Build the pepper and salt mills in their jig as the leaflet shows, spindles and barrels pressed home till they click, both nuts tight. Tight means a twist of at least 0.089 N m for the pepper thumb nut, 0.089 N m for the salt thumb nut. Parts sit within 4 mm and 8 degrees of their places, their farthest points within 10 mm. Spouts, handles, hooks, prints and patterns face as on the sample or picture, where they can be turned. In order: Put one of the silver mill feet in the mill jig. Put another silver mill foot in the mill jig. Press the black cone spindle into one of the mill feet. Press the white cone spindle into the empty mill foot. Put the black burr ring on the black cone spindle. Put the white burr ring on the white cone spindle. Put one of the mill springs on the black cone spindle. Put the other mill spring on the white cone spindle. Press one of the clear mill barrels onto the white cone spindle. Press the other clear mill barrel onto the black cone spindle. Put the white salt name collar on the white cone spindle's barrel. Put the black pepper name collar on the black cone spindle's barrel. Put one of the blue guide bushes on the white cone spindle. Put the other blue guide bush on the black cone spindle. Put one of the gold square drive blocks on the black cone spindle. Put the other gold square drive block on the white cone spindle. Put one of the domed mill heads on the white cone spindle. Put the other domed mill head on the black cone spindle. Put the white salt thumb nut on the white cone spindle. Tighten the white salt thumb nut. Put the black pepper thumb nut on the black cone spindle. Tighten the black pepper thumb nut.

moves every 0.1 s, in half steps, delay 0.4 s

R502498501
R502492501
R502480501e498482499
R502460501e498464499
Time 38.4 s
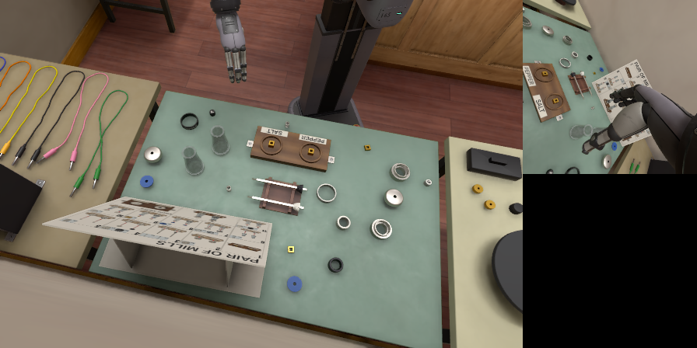C567 R490646389500600500519500402081t513490603i518589604m503590605r489590602e552590433

R504444501e500448500
R504438501e500444500
R504444501e498444499
R502458501e498454499
hold
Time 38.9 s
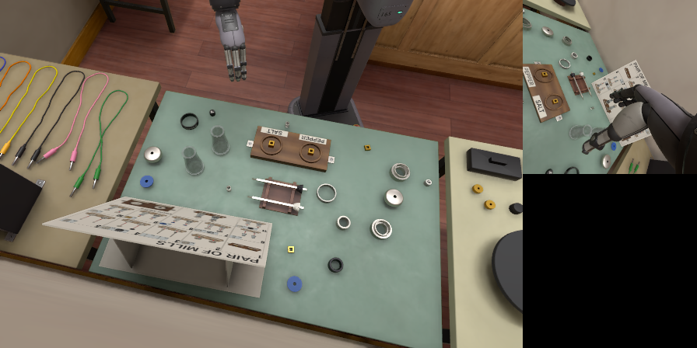C567 R489644389500600500519500402081t513490603i518589604m503590605r489590602e552588433

hold
hold
hold
hold
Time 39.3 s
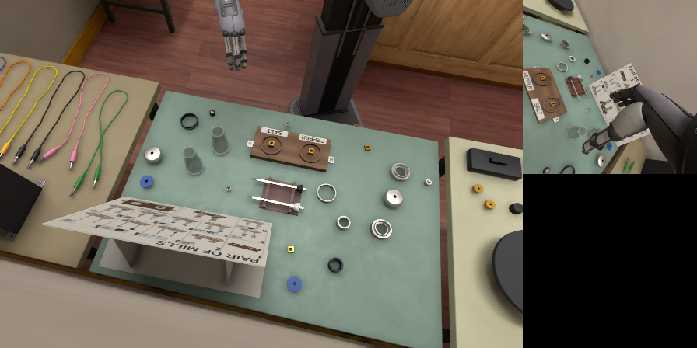C567 R490635389500600500519500402081t513490603i518589604m503590605r489590602e552579433

B505505498
B515516495
B526527491
B534536487
B539540486
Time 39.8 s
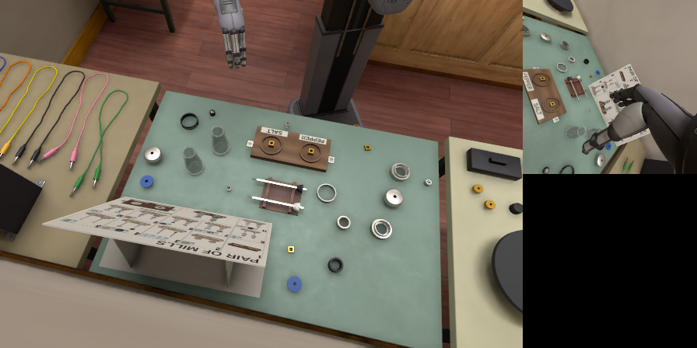C567 R490634389500600500519500402081t513490603i518589604m503590605r489590602e552578433

B539541486
B535536487
B527528490
B517517494
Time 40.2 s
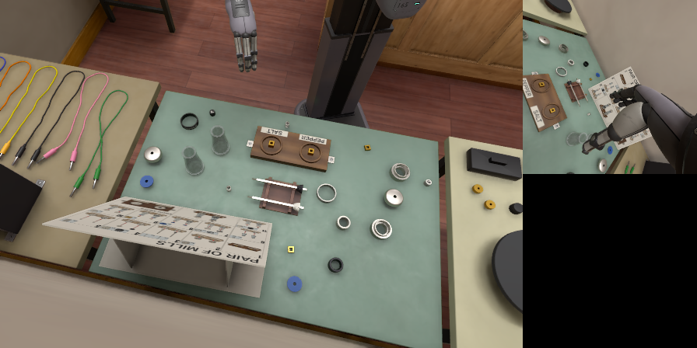C567 R498634385500600500517500401081t513490603i518589604m503590605r489590602e562578427

hold
hold
hold
hold
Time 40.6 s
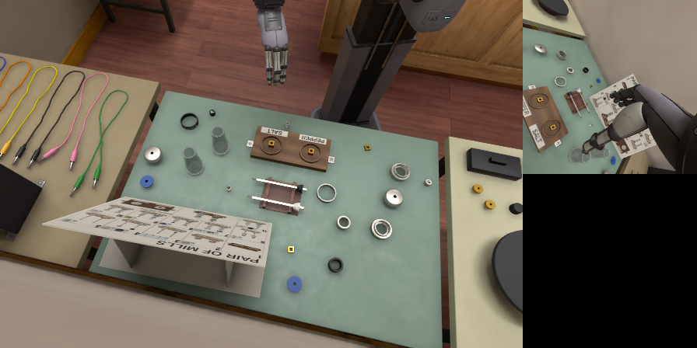C567 R513634376500600500513500401081t513490603i518589604m503590605r489590602e577578417

hold
hold
hold
hold
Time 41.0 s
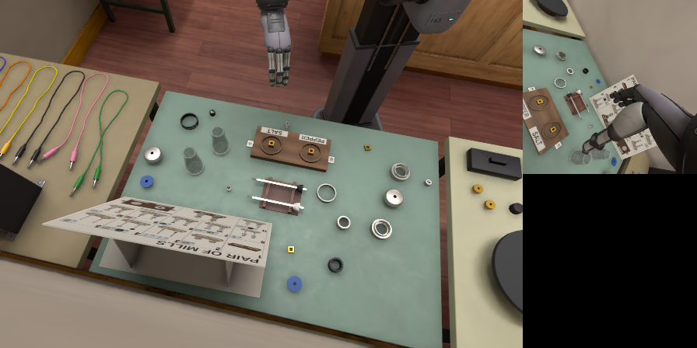C567 R513634377500600500513500401081t513490603i518589604m503590605r489590602e578578416

hold
hold
Ri501500500r500487501
Ri502500500m501500500r500463494
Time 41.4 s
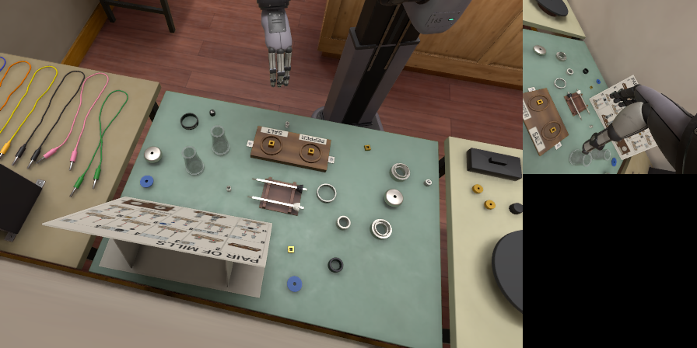C567 R514634376500600500513500401081t513490603i518589604m503590605r489590602e578578416

Rm502500500r502447471
Rr502459456
Rr502482463
Rr501496482
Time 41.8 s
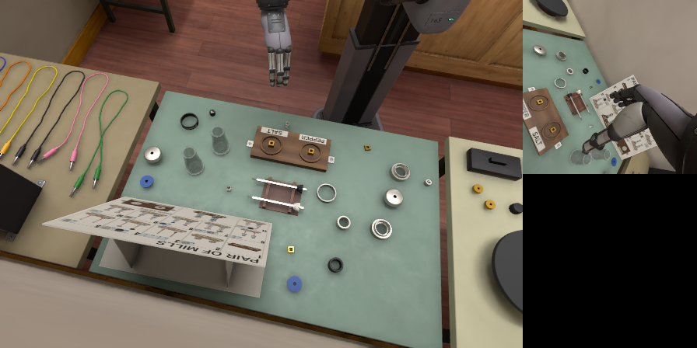C567 R513634376500600500513500401081t513490603i518589604m503590605r489587603e578578416

Rr500499494
R504500501t500502501i500496501m500498500r500500496
R518510497t500505501i500494501m500495500
R538526491
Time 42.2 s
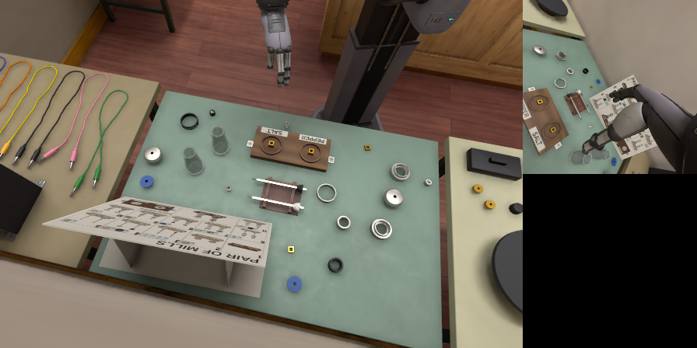C567 R513634376500600500513500401081t513490603i520589604m505590605r491534563e578578416

R568548483t500504501m500495500
R591566477t500509502i500496501r500500499
R606580474t500502500i501500500r500499500
R613586474r500499500
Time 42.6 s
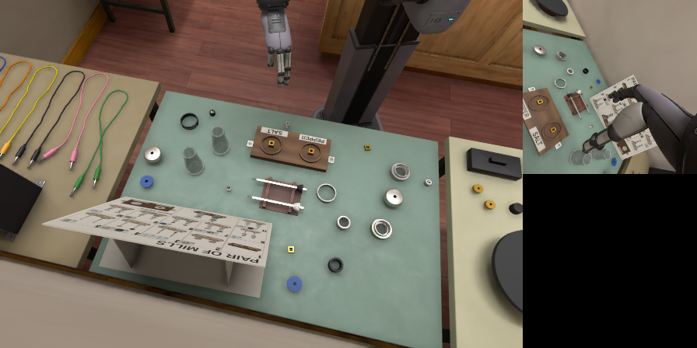C567 R514634376500600500513500401081t513491604i520585605m505588605r491534556e579578416

R615588472500502500500i500502499r500500501
R617588473500504500500
R617588473500506500500r500501500e574512491
R618586475500508500500
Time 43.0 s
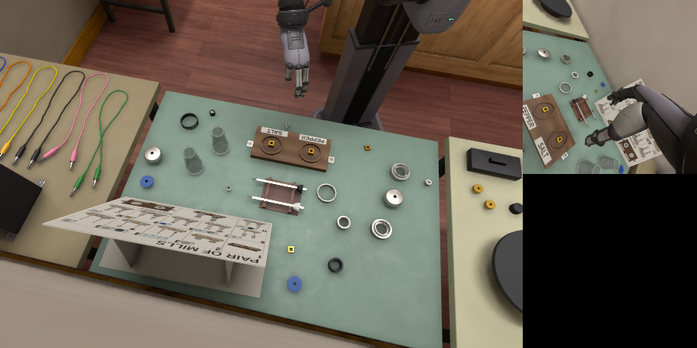C567 R526644373500600500513500401071t513499605i520581606m505583605r491534555e588577413

R618586475500510500500
R616586475500510500500e556512500
R617586473500510500500e533500510
R617584473500510500500e510492514
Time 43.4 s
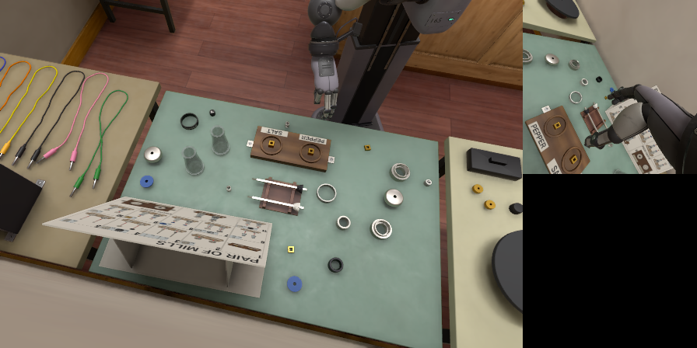C567 R544658368500600500511500401074t513496604i520583605m505583605r491534556e601579411

R618582475500510500500e505496506
R620582476500510500500e511508493
R621582474500510500500e525522480
R621582472500510500500e538536472
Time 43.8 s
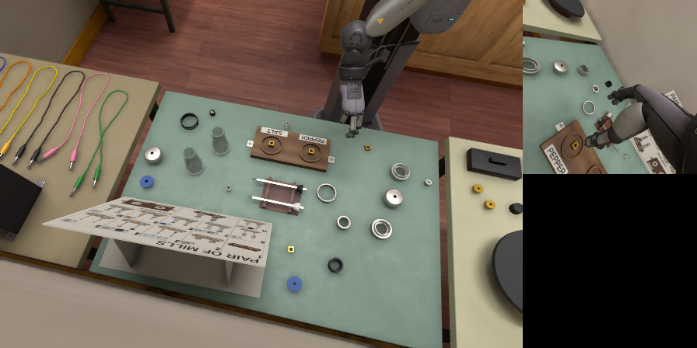C567 R562672363500600500506500400074t513496604i520583605m505583605r491534556e610581410

R621582472500508500500e547546468
R608572476501506498500e546546472
R573550487e533534481
R538524493e516518490
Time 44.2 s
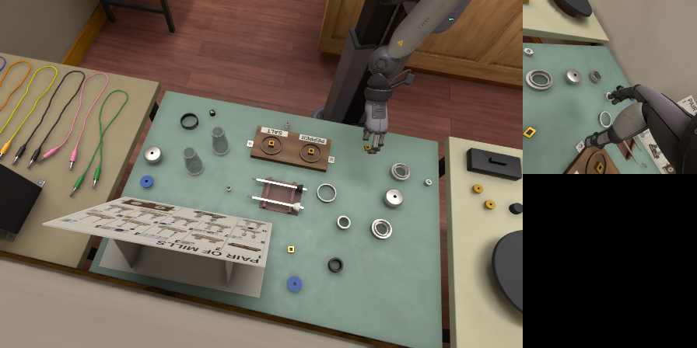C567 R581686359499600500500500400074t513496604i520583605m505583605r491534556e612582410

Re505506497
hold
hold
hold
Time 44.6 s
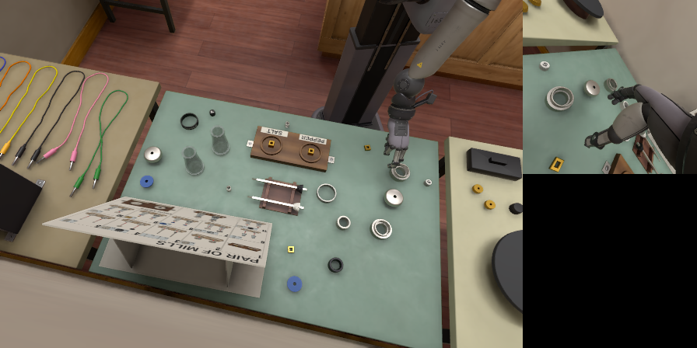C567 R598697355499600500497500400074t513496604i520583605m505583605r491534556e619589406

hold
R501496502
hold
hold
hold
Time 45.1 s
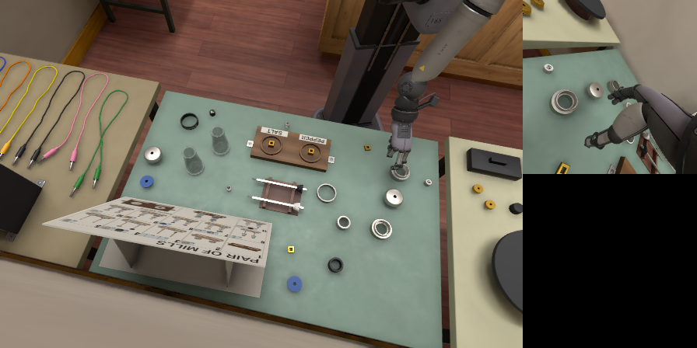C567 R600699355500600500496500400074t513496604i520583605m505583605r491534556e620590405

hold
Re488496498
Re462486495
Re438480492
Re421478491
Re417482491
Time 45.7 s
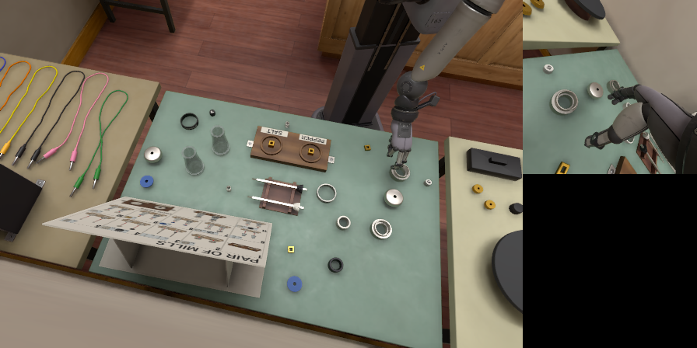C567 R600698355500600500496500400074t513496604i520583605m505583605r491534556e620589406

Re414486493
Re416490493
Re416494495
Re414500495
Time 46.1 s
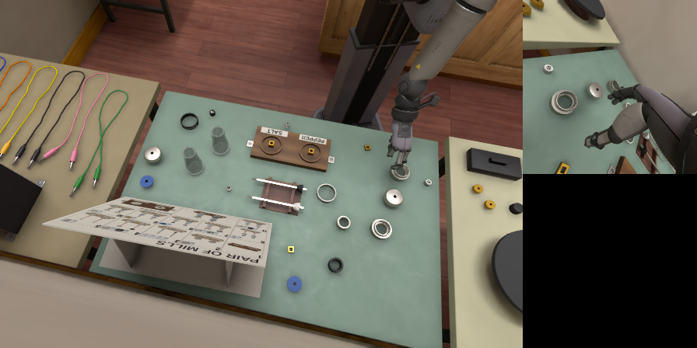C567 R600698355500600500496500400074t513496604i520583605m505583605r491534556e612587405

Re411506498
R504502501500502500500e420510496
R515510498500508500500e460516488
R527522494499516502500e511522476
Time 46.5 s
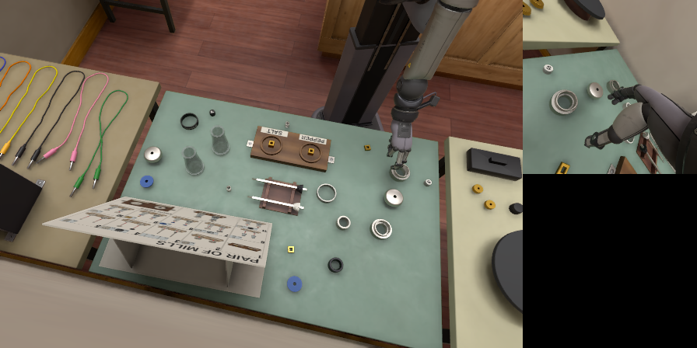C567 R600698355500600500496500400074t513496604i520583605m505583605r491534556e599585404

R540532491499528502500
R549536490499536502500
R552536488500540500500
R552532488500538500500
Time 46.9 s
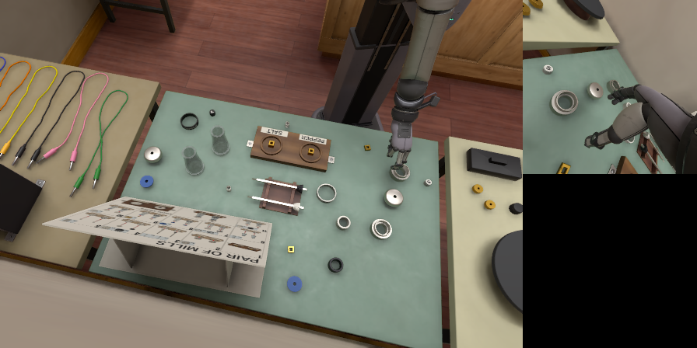C567 R600699355500600500495500400074t513496604i520583605m505583605r491534556e587586403

R545526489500534500500
R538520491500526500500
R525512493
R513506498
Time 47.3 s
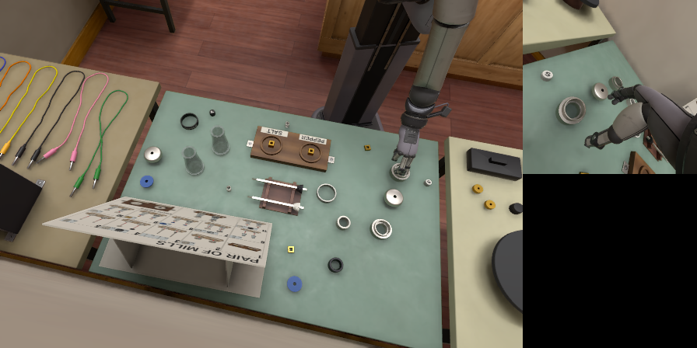C567 R607704353500600500478500403074t513496604i520583605m505583605r491534556e598590398

hold
hold
R502502501
R504520501
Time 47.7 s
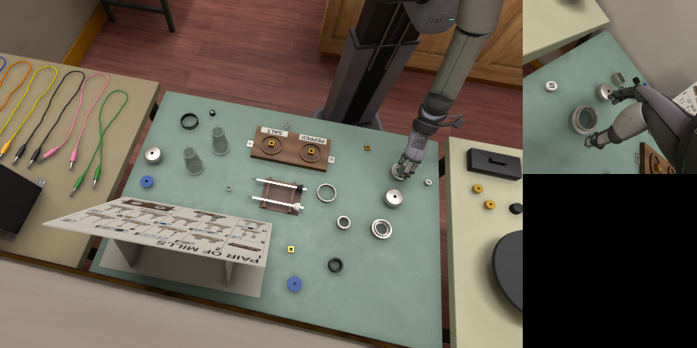C567 R613708351500600500462500407074t513496604i520583605m505583605r491534556e611595397

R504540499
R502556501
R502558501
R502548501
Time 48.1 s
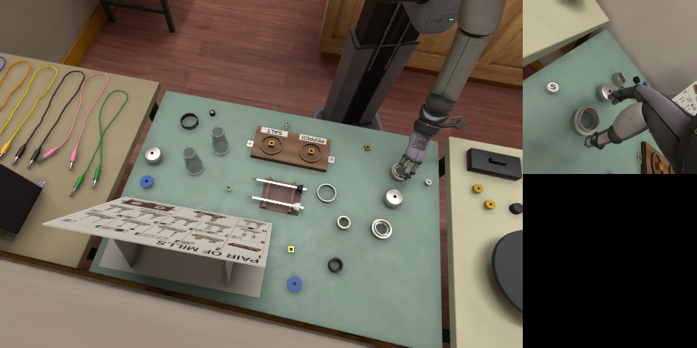C567 R613708351500600500462500408074t513496604i520583605m505583605r491534556e611595397

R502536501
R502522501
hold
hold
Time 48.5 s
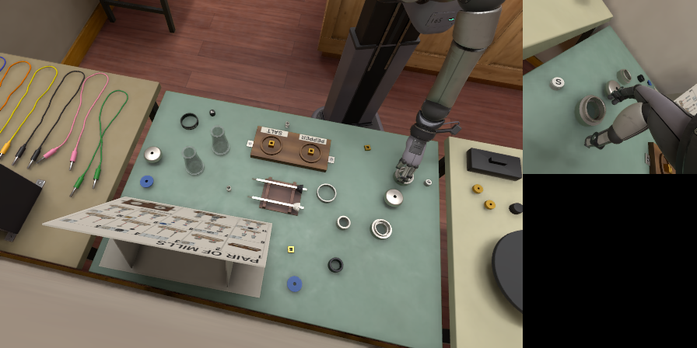C567 R614716351500600500462500408074t513496604i520583605m505583605r491534556e611601393

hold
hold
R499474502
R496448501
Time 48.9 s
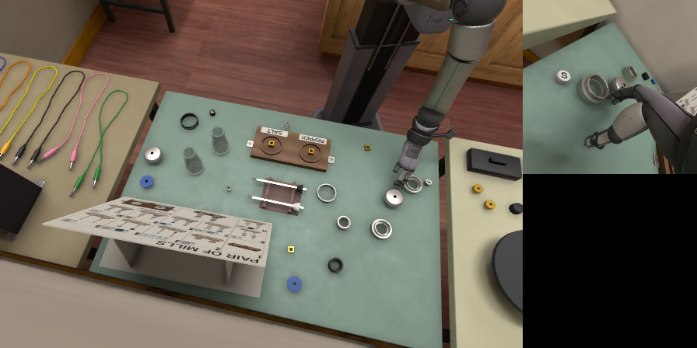C567 R614721351500600500462500408074t513496604i520583605m505583605r491534556e611606390

R489418497500492500500
R483404493500482500500
R487400479500474500500
R500410466500470500500
R519436458500470500500
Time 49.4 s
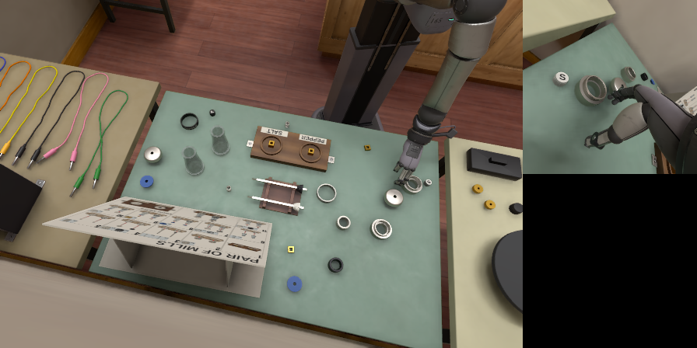C567 R614718350500600500462500408074t513496604i520583605m505583605r491534556e611603392

R535468454500470500500
R546508460500472500500
R547540468500472500500
R541558483500478500500
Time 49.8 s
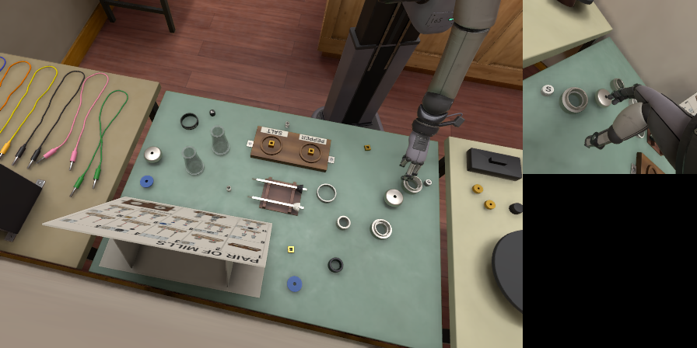C567 R612703348500600500473500404074t513496604i520583605m505583605r491534556e607591399

R529558494500484500500
R516542501
hold
hold
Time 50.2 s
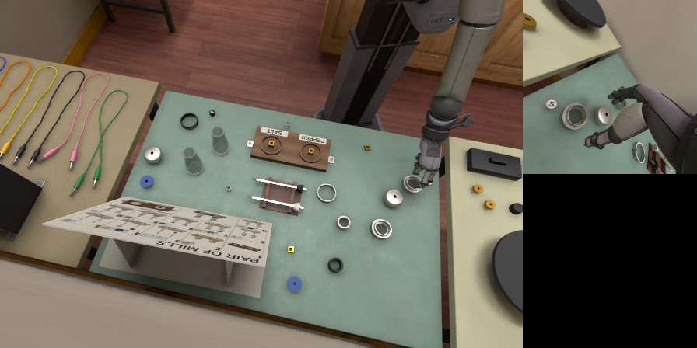C567 R618701341500600500488500401074t513496604i520583605m505583605r491534556e608592398

hold
hold
R502518501
R502538501
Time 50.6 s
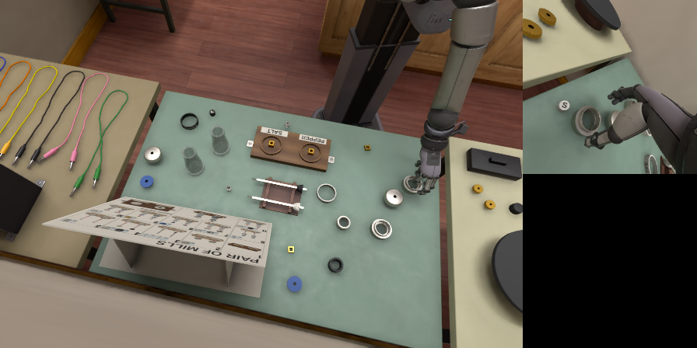C567 R621709340500600500495500400074t513496604i520583605m505583605r491534556e607599393

R502552501
R500552500
R499544502
R501532502
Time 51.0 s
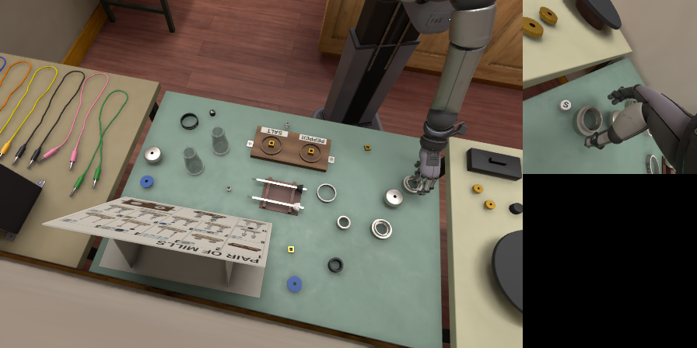C567 R621711340500600500495500400074t513496604i520583605m505583605r491534556e606599393

R501520502
hold
hold
hold
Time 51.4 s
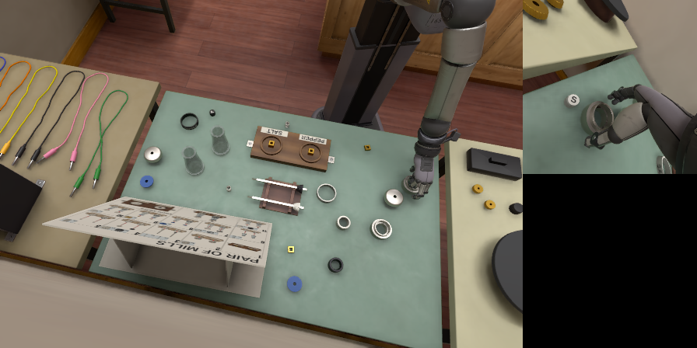C567 R621719340500600500495500400074t513496604i520583605m505583605r491534556e605606389

hold
Rt500506500i500493500m500495500
hold
Ri500494500m500495500
Rt500505500i500494500m500495500
Rt500505500i500493500m500495500
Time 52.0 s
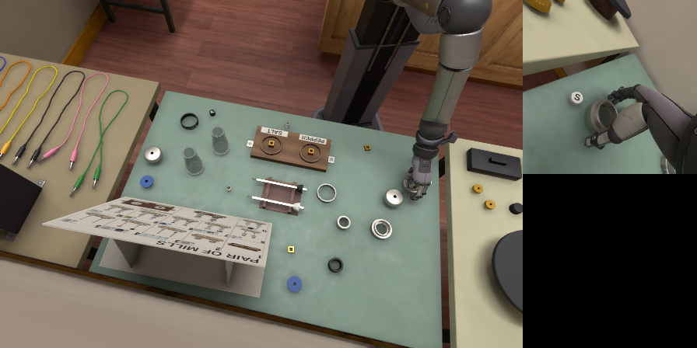C567 R621721340500600500495500400074t513496604i520583605m505583605r491534556e605609388

Rt500505500i500494500m500495500
Rt500505500i500494500m500495500
Rt499500500i500499500m500495500
Rm500495500
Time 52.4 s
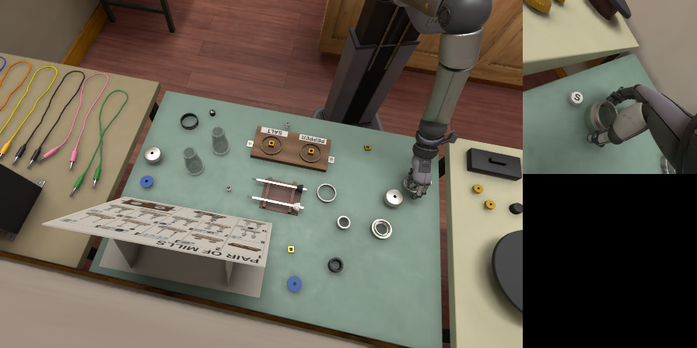C567 R621721340500600500495500400061t513503604i520575605m505577605r491534556e605609388

Rt500504500i500498500m500499500
Rt501513499i500494500m500497499r500500498
Rt502521498i499491499m500493498
Rt501522497i499489499m500491498r500500497
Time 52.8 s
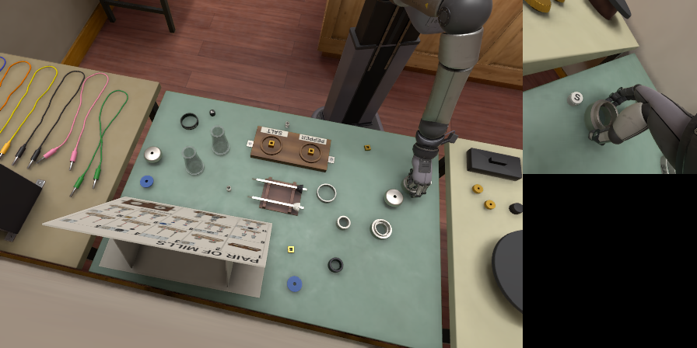C567 R621721340500600500495500400053t513505604i520571605m505571605r491534556e605609388

Rt501522497i499488499m500489498
Ri499488499r500500498
Rr500500498
Rr500500498
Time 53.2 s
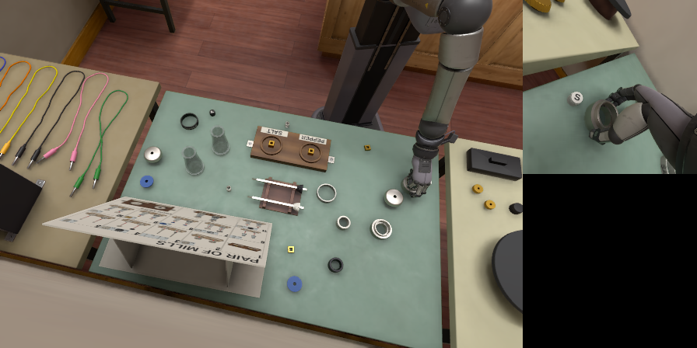C567 R621721340500600500495500400050t513507604i520570605m505570605r491534554e605609388

hold
Rr500497499
hold
hold
Rr500498501
